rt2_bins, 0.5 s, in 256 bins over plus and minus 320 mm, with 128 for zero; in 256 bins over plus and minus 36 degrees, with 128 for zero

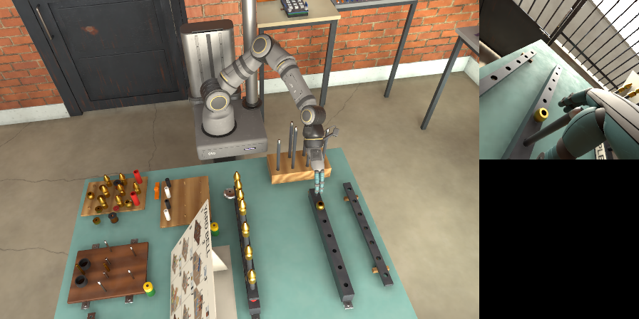R 461 304 124, 8 3 -100, 98 -18 7, 81, tips 13 -11 103, 20 89 104, 5 90 105. Base. Camera 1207 -4 1070, -68 5 -73, 12 99 -5

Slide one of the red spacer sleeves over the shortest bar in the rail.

0 128 128 128 128 128 128 77 128 134 128 128 120 128 128 121 128 128 128 128
